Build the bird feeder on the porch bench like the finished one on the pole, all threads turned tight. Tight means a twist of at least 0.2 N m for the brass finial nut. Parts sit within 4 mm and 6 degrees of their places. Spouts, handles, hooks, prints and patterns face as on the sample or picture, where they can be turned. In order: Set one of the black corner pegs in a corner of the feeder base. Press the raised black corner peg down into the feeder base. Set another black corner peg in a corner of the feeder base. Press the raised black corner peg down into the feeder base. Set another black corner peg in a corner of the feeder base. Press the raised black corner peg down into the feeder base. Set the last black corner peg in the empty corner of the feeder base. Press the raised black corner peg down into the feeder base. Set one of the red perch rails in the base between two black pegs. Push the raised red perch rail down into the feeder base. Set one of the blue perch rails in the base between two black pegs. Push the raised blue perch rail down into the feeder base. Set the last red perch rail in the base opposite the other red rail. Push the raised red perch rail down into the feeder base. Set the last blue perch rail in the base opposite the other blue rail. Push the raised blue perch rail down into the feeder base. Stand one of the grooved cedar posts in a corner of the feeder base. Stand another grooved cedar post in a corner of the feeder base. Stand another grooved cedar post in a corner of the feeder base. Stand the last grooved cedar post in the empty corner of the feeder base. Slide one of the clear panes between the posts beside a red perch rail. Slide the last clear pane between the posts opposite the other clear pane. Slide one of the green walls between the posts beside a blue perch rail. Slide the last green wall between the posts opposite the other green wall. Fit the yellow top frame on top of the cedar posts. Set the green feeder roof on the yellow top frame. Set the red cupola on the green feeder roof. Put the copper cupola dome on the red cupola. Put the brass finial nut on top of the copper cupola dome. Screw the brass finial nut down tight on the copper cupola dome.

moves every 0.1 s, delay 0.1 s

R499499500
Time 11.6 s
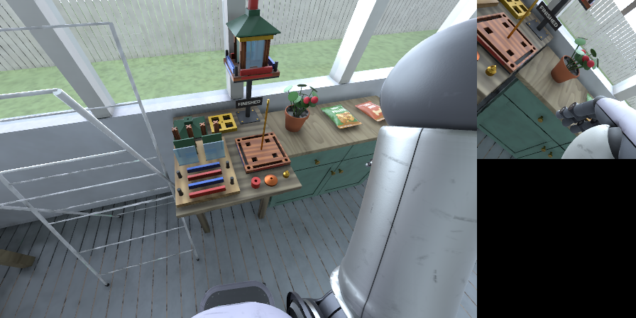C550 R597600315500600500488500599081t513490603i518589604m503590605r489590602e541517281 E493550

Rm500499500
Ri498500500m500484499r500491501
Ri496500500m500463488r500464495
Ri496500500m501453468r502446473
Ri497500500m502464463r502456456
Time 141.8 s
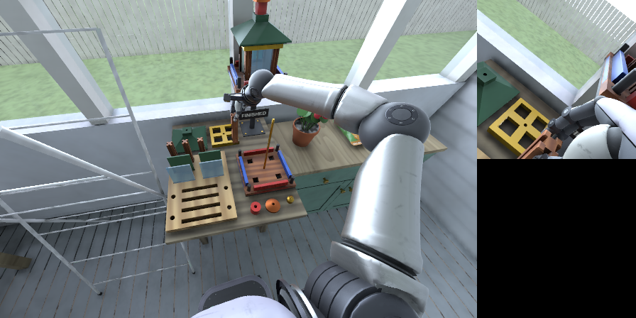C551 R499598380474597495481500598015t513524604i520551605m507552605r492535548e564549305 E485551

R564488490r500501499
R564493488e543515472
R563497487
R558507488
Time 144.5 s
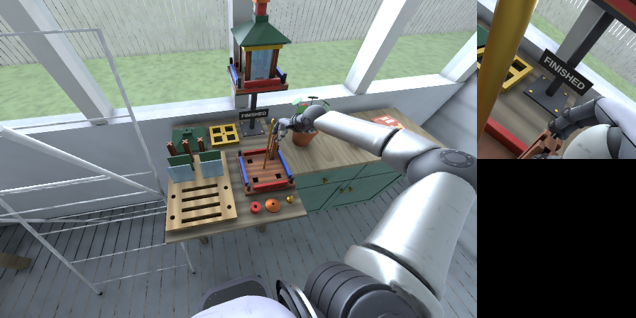C551 R537622376473596495483500599015t514524604i520551605m507552605r492536547e588563291 E485551

R500506499499500500500t504528488i497486495m498488495
R501508499499499500500t504530486i497485494m498487494e500505501
R501511499e500506501
R501512499i498484493e500505501
R500514499498500499500e499506502
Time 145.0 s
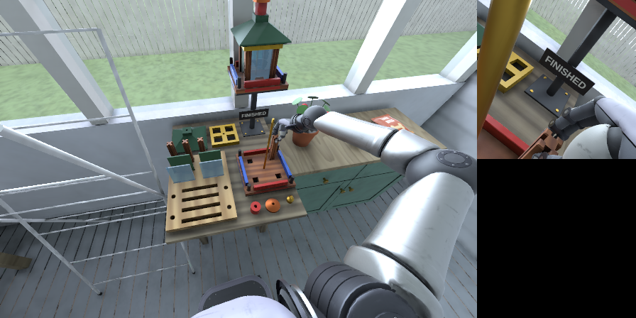C551 R537623376473596495483500598014t515525604i520552606m506552605r492536547e588563292 E485551

R500515499e499503501
R500515499
R500515498
R500514498
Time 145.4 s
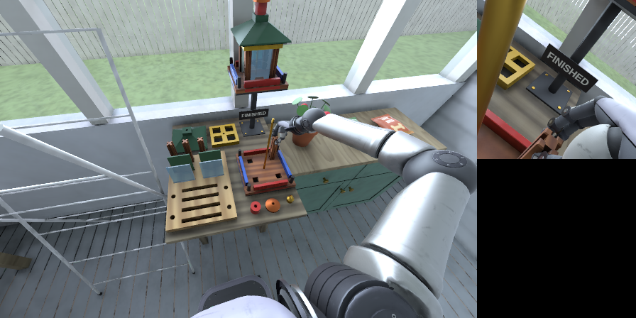C551 R538625376473596494483501598014t515525604i521551605m506552605r492536547e588564292 E485551

hold
Rt501529488i496484494m499486494
hold
hold
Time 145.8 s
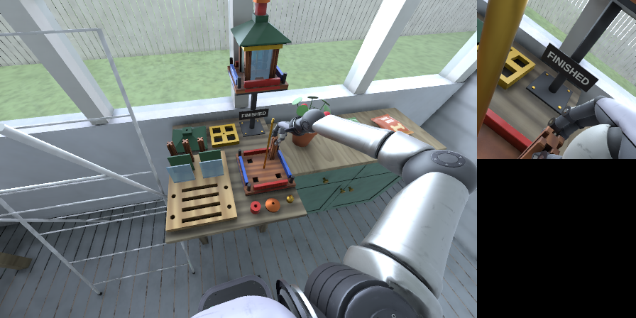C551 R538626377473596495483501598014t515525604i520552605m507552605r492536547e588564293 E485551

R500508499
R500505499499500499500
R499502499500500500500
R499500499t501522492i498488496m498490496
R499499499t500508498i500496499m499496499
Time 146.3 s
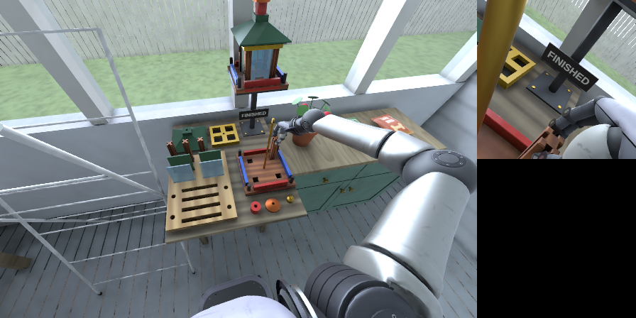C551 R538626376473596494483501599014t515525604i519552605m507551605r492536547e588564292 E485551

Rt500499500i500501500m500501500
R499500499t500498500i500502500m501502500
Rt500498500i500503500m501503500
Rt500497500i500504500m501504500
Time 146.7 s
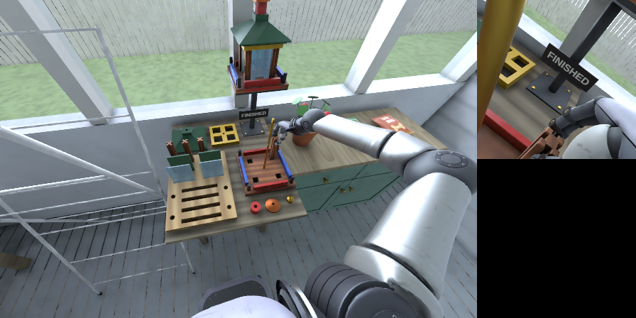C551 R538626376473596494483501598019t515522605i520553606m507553605r492536547e588564291 E485551

Rt499494500i500508500m499508500r500499504
Ri500506500r500498506
Rt498497500m498504500r500498507
hold
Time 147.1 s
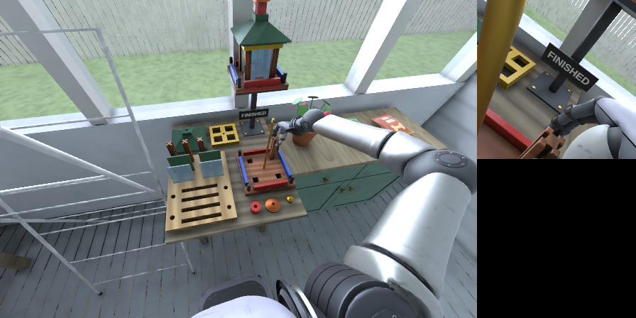C551 R537626376473596494483501598031t514517605i520560606m507560605r492535550e588564291 E485551

R499498499r500500503
R499493499
R500485499t500501500
R504474500501500500500r500500501
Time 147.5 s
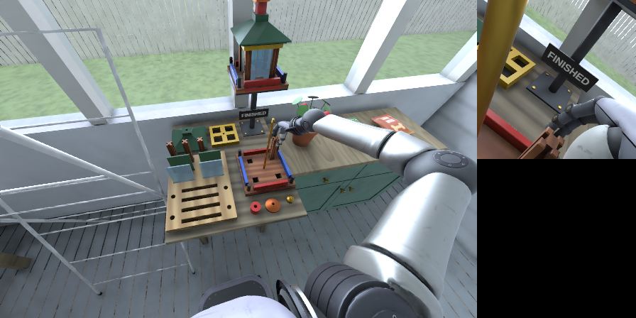C551 R537625376473596494483501598033t513516605i520561606m506562605r492534555e588564291 E485551

R507465501
R507458503501500499500
R501454505500500497500
R484457506501499496500
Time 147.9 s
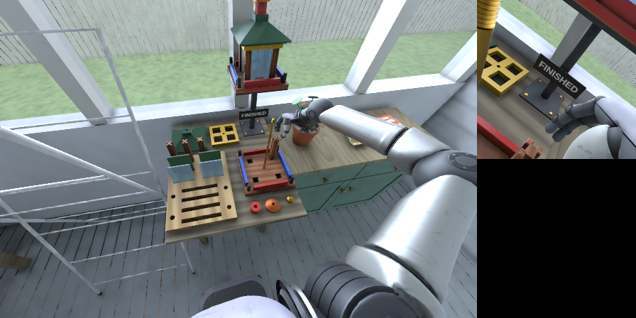C551 R540615376473596495483500599032t513517605i520561606m506562605r492534556e589562289 E485551

R466463506501499495500e482482514
R450472505501499495500e474481520
R441479504501500494500e467480523
R436486502501500494500
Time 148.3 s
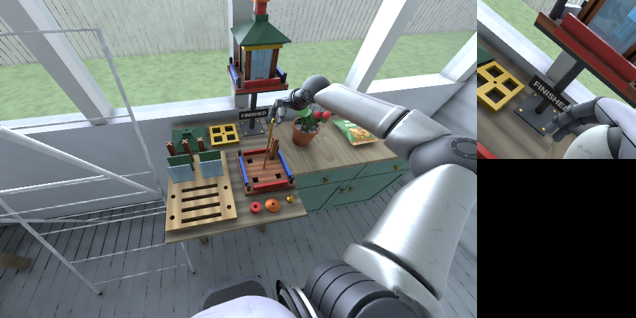C551 R531601379478597496482500598032t513517605i520561606m506562605r492534556e584555293 E485551

R434491500501500494500
R434496499502499495500
R434501498502499495500e453487520
R435506497502499494500e451492519
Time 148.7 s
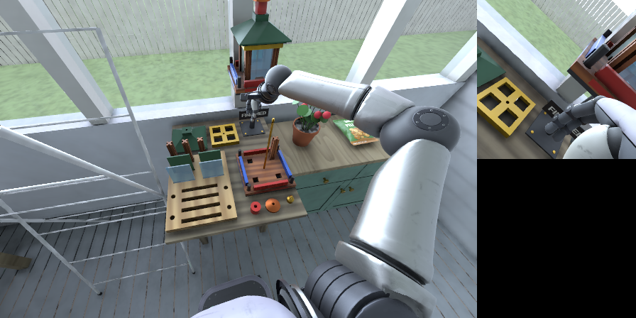C551 R508597379485599497482501598032t513517605i520561606m506562605r492534556e569547301 E485551

R435510495501500494500e448495517
R436514493501500494500e446498514
R437518492502500495500e446503512
R441523491502499495500
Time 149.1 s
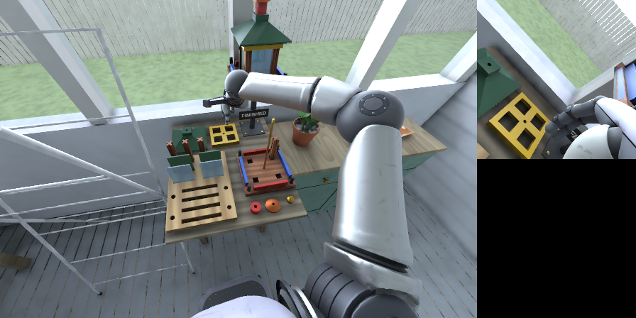C551 R485601378493600498481501598032t513517605i520561606m506562605r492534556e551545308 E485551

R445528491502499495500
R456530491501499496500
R466530493
R480525495501500499500
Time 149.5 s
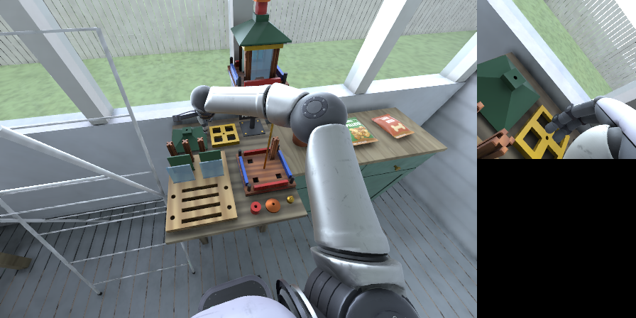C551 R466610375499600500480500598032t513517605i520561606m506562605r492534556e532549310 E485551

R491519497
R497510498
hold
R500500499500500500500
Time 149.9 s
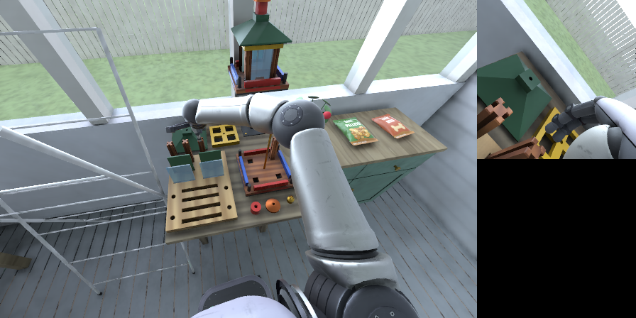C551 R461618374500600500480500598032t513517605i520561606m506562605r492534556e527552311 E485551

R500499499
hold
R500500499
R500506499
R500513499
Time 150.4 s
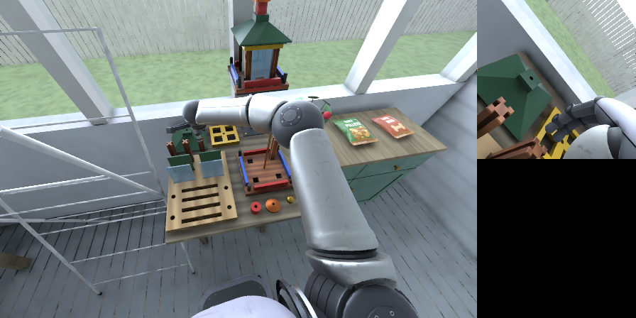C551 R461619374500600500480500598032t513517605i520561606m506562605r492534556e526552311 E485551

R500517499
R500517499e499511503
R500511499
hold
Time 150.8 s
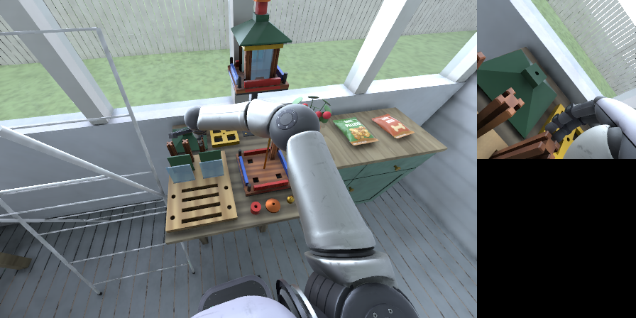C551 R461624374500600500480500598032t513517605i520561606m506562605r492534556e526555312 E485551

hold
Rt500504500i500495500m500496500
Rt500505500i500494500m500495500
Rt500505500i500494500m500495500
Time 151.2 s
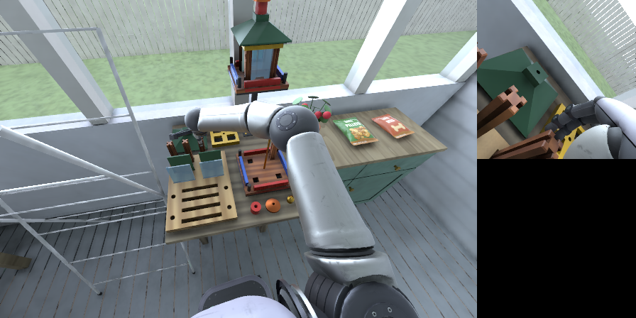C551 R461625375500600500480500598028t513519605i520559606m506560605r492534556e526556312 E485551

Rt500505500i500494500m500495500
Rt500504500i500494500m500495500
Rt500502500m500495500
Rt500504499i500496499m499498499
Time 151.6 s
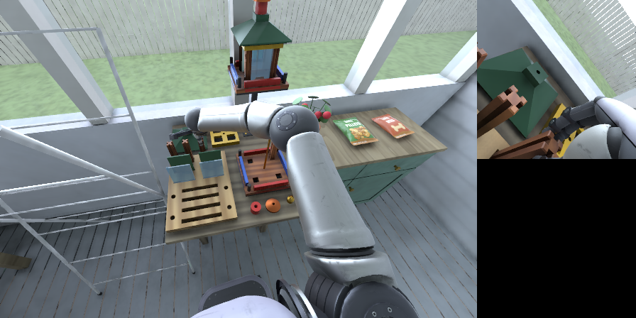C551 R461625375500600500480500598019t513522605i520553606m506554605r492534556e526556312 E485551

Rt501515495i499493497m499495497r500500498
Rt502524491i498489495m499491495
Rt503526490i498487495m500490495r500500497
hold
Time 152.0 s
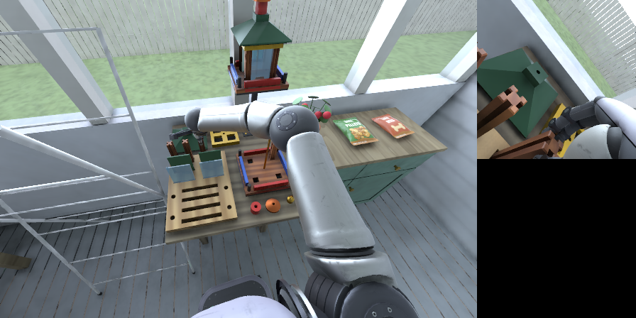C551 R461625375500600500480500598016t513524604i520552605m505553604r492534554e526556312 E485551

R499492498r500500498
R499484498m499490496r500500498
R500469499r500500498
R502457498
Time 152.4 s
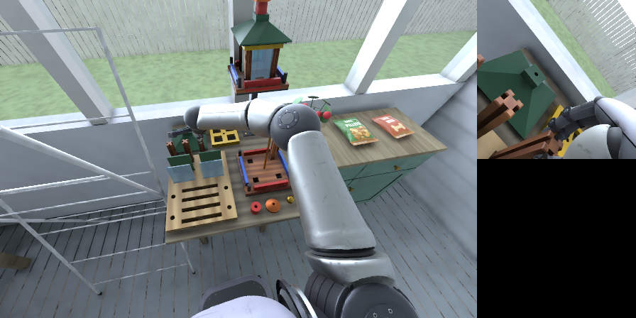C551 R461622374500600500480500598015t513525604i521552605m506553604r492534551e526555312 E485551

R505445497t503523491r500500498e512477494
R510439495
R519439491
R529444486r500501498
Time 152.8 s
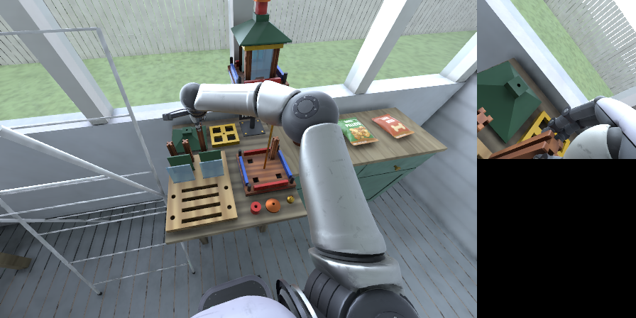C551 R464603374500600500480500598015t513525604i521552605m506553605r492534549e530547310 E485551

R541457480e546475486
R550471474e556481484
R555486470e562488482
R557496467r500501499e563494479
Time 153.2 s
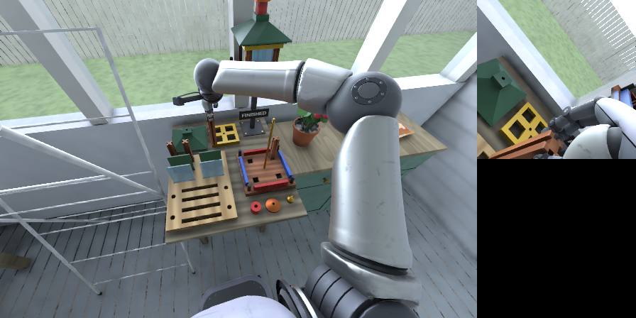C551 R478589367500600501480499598015t513525604i521552605m506553605r492535548e545537305 E485551

R557505465
R556509464
R556513464
R555515464
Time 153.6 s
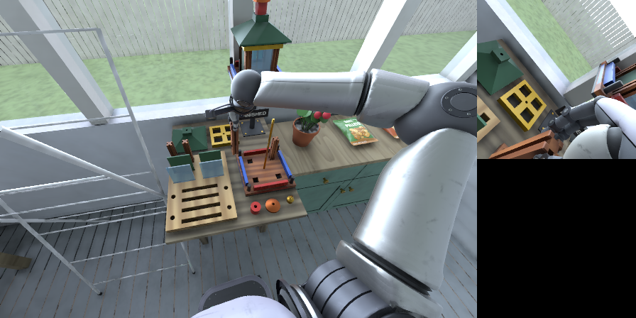C551 R499590355500600501480499598015t513525604i521552605m506553605r492536547e567537296 E485551

R556518467e556533468
R556520471e554544466
R556525479
R555528488
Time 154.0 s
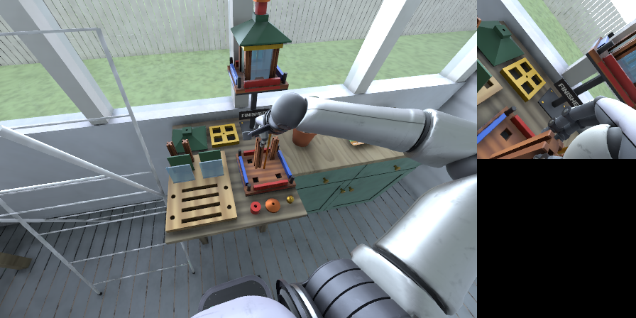C551 R519597344500600501480499598015t513525604i521552605m506553605r492536547e588547285 E485551

R551533502
R546535515
R534537522
R523535522
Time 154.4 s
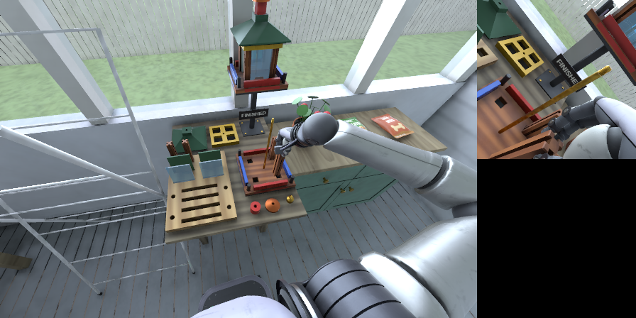C551 R537608346499600500480499598015t513525604i521552605m506553605r492536547e599566274 E485551

R512528515t504523491i497486495r500501500
R505521507
R501511502500500500500
hold
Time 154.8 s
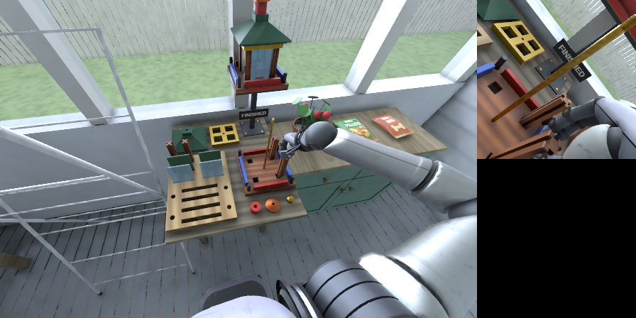C551 R542618350500600500480500598015t513525604i520552605m505553605r492536547e600568274 E485551

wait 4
R499499500
hold
hold
R498501500500501500500
R498502501501503500500
R499504501501503500500
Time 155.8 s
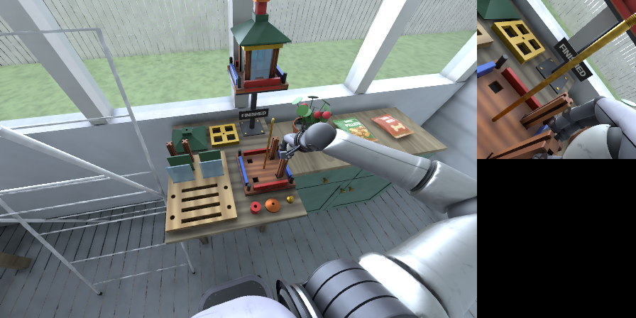C551 R542619351500600500480500598015t514525604i520552605m505553605r492537547e600568274 E485551

R499505500
R499506500
R499506499
R500505499
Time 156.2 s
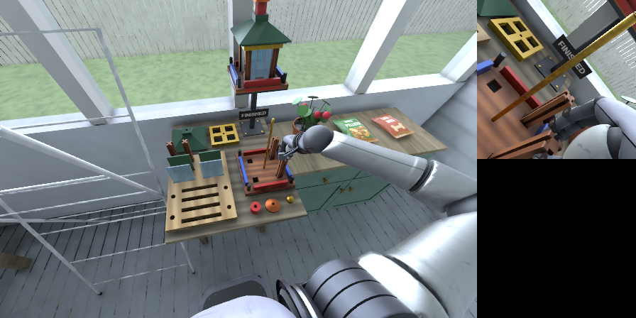C551 R542621351500600501483499599015t514525604i520552605m505553605r492537547e599567275 E485551

R500504499
hold
Rt502523491
hold
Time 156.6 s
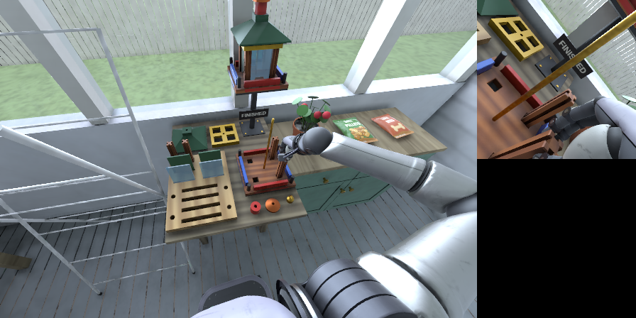C551 R542622351500600501483499599015t513525604i520552605m505553605r492537547e600568275 E485551

hold
R500505499t503527489i497484494m499488495
R500508499t503528488i497483493
R500510499
R500511499499501500500
R500513500
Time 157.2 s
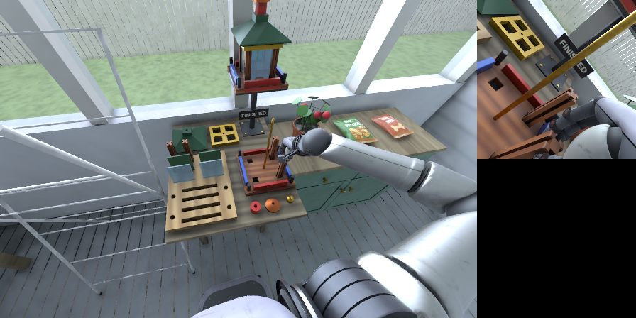C551 R542623351500600502483498599014t513525604i519552605m505552604r492537547e600568275 E485551

R500513500
R500513500
R501513499
R501513499498500499500i498485494m500488495
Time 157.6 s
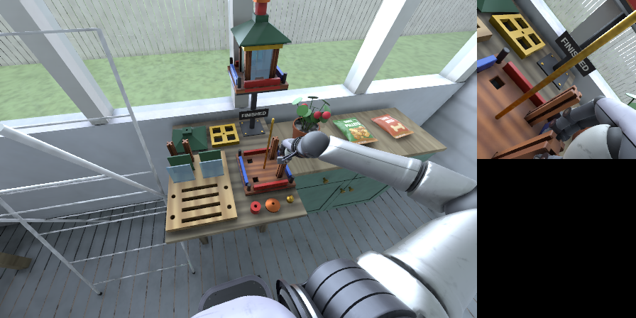C551 R542625352499600502484498599013t513526604i519551605m505552604r492537547e599568276 E485551

hold
hold
hold
R501508499499500500500
R500505499
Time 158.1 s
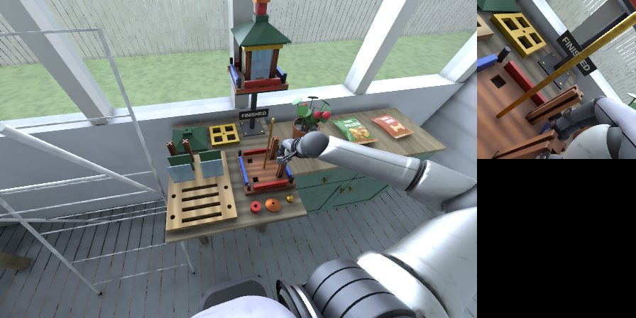C551 R542626352500600501483499599012t513527603i518551605m506552604r492537547e599567277 E485551

R499502500500500500500
R499500500t502520492i499489496m499491496
R499500500t501507498i500496499m500497499
Rt500499500i500501500m500501500
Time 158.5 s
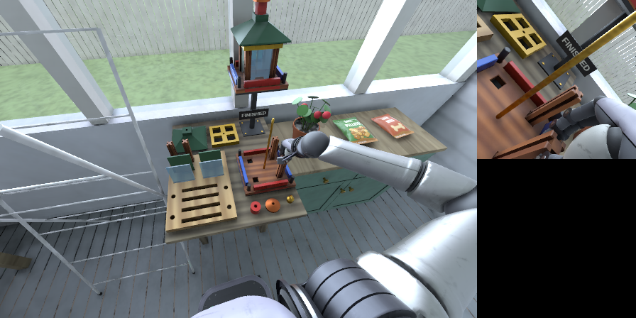C551 R542625351499600501483499599012t513527603i518551605m506552604r492537547e599567276 E485551

Rt500498500i500502500m500502500
Rt500497500i499503500m500503500
Rt500496500i500504500m500504500
Rt500491501i500507500m500507501r500499504
Rt500490501i501506500r500497505
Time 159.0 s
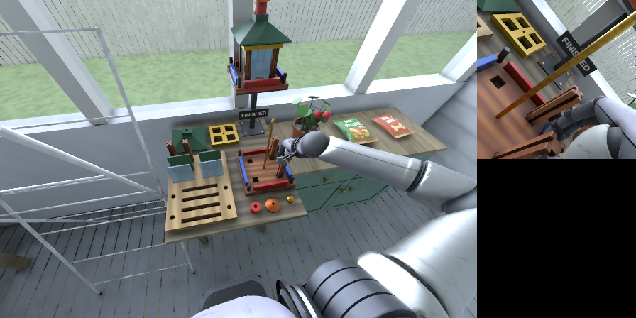C551 R542625351500600501483499599018t513525603i518555605m506555604r492537547e599567276 E485551

Rt500490501i501505500r500498505
Rt500491501i501502500r500499505
R499499499t500492501i501501500
R499493499t500493501m500501500r500500503
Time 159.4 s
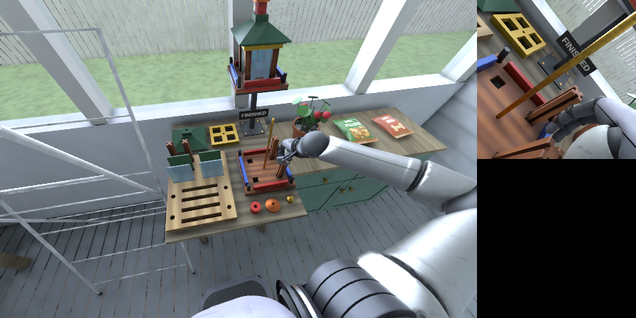C551 R542625351500600501483499599030t513518604i519561605m506561605r492534552e599567276 E485551

R499485499
R499471500t500499500
R498460499501500499500t500504500
R498451498501500498500t500505500
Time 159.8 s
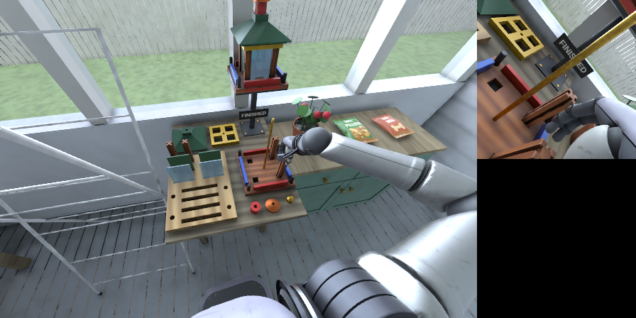C551 R542621351500600501483499599037t512512605i520561605m506562605r492534555e599567275 E485551

R497449495500500497500
R494456492500500497500
R491469489500500497500
R485489485500499497500
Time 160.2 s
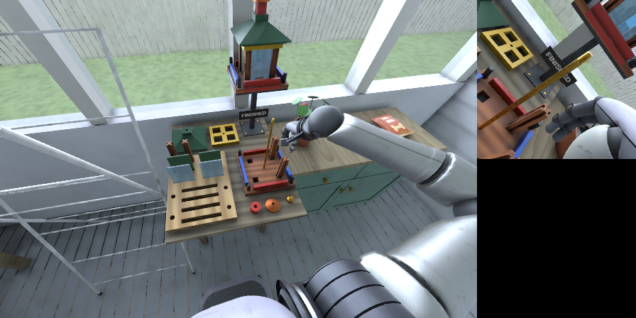C551 R541604350502600502483499599033t513516605i520561605m506562605r492534555e599564275 E485551

R477507483500499496500
R464518482501500496500
R453520483501500495500e477468527
R443513488501500495500e462458537
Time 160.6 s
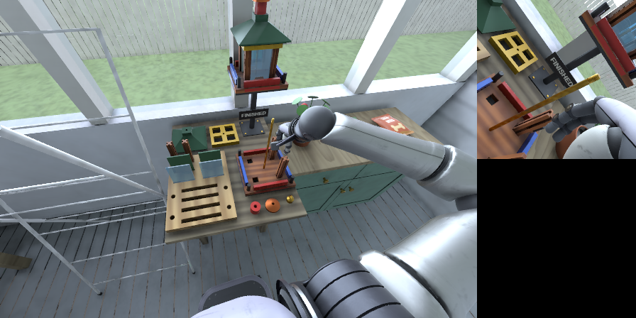C551 R534603344507600502483499598032t513517605i520561605m506562605r492534555e597559277 E485551

R437503493500499495500e449454541
R434495499500499495500e439456540
R434491504501499495500e434464536
R434491509501499495500
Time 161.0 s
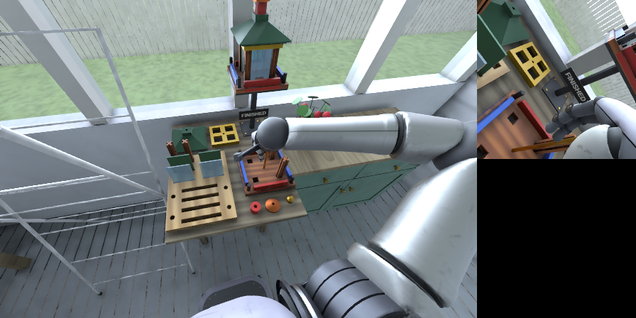C551 R513606341513599503482499598032t513517605i520561605m506562605r492534555e581544291 E485551

R435493513501499495500
R436496517501499496500
R437500521501499496500e432499520
R439504525501499496500e434508518
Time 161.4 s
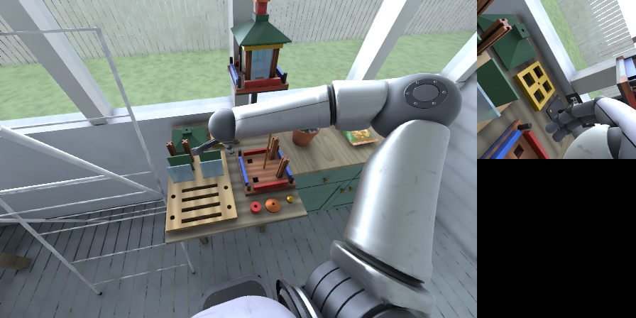C551 R491604346520598504482500598032t513517605i520561605m506562605r492534555e556535301 E485551

R441508528501499496500e435516515
R443512530501500497500e437523512
R446514532501500498500
R448517532
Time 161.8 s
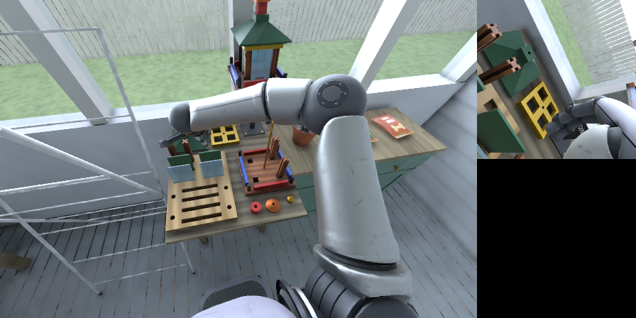C551 R470606356525597504481500598032t513517605i520561605m506562605r492534555e532540307 E485551

R452518533
R459519529
R467518525
R479516517
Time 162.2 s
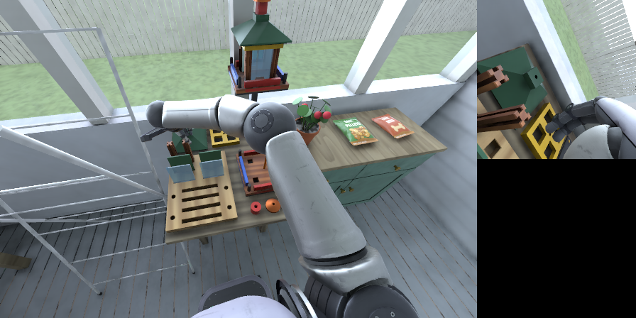C551 R452613367526597504481501598032t513517605i520561605m506562605r492534555e511553307 E485551

R489513510
R496508505
hold
hold
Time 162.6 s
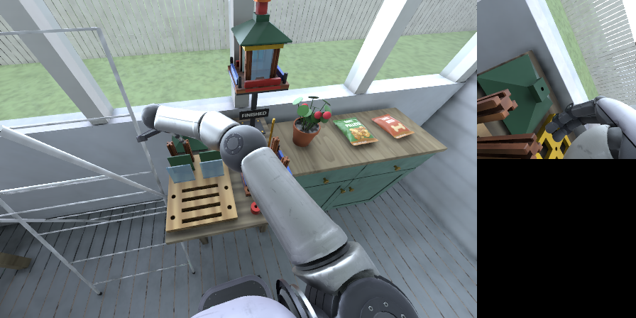C551 R446618372525597504481500598032t513517605i520561605m506562605r492534555e502562305 E485551

hold
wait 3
R501499499
hold
hold
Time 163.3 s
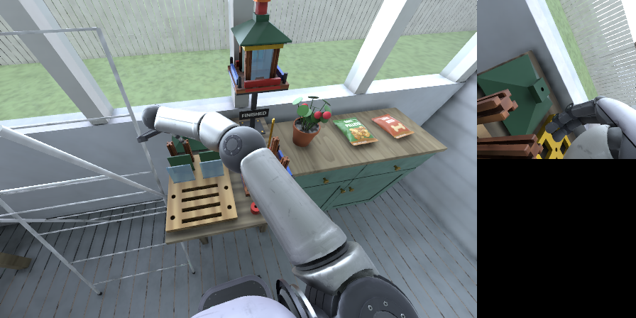C551 R446618372525597505481500598032t513517605i520561605m506562605r492534555e502562305 E485551

hold
R500506499
R500513499
R500518498500499500500
R500516498
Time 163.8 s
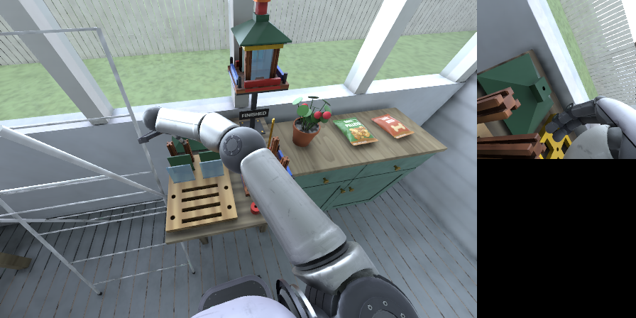C551 R446621372525597505481500598032t513517605i520561605m506562605r492534555e502563305 E485551

R501511498
hold
R500501499
Rt500505500i500496500m499496500
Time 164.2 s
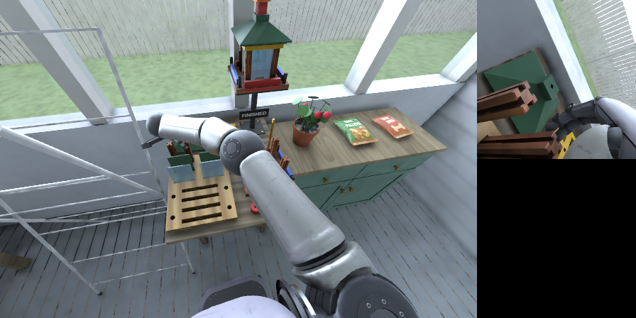C551 R447625372525597505480500598032t513517605i520561605m506562605r492534555e502565305 E485551

Rt500506500i500495500m499495500
Rm500495500
Rt500505500i500495500m500495500
Rt500505500i500495500m500495500
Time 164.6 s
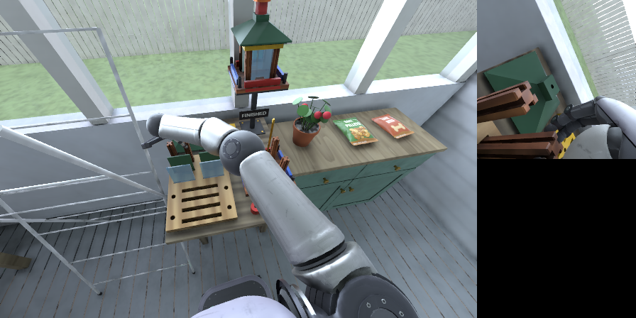C551 R446625372525597505480500598023t513522605i520557605m505557605r492534555e502565305 E485551

Rt500505500i500495500m500495500
Rt500502499i500499500m500499500
Rt501512496i499496498m500496497r500500499
Rt502522492i499492497m499491496r500500497
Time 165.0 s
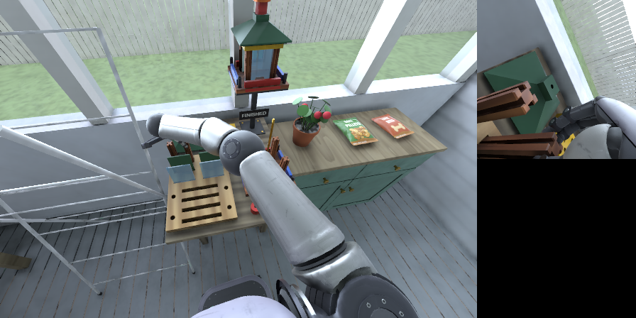C551 R446625372525597505480500598019t513523605i520554606m505554606r492534555e502565305 E485551

Rt503526490i498488496m499488495
R500498499
R500493499m500488495r500500498
R501485499r500500498
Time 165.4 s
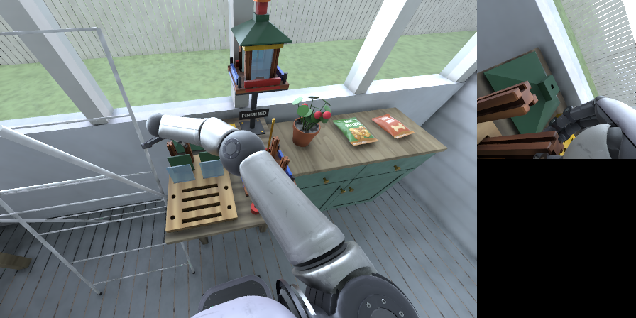C551 R446625372525597505480500598015t513526604i519554605m505554605r492534553e502565305 E485551

R504474500i499488496r500500498e507488503
R509466501
R523462504t502524491r500500498
R537463507
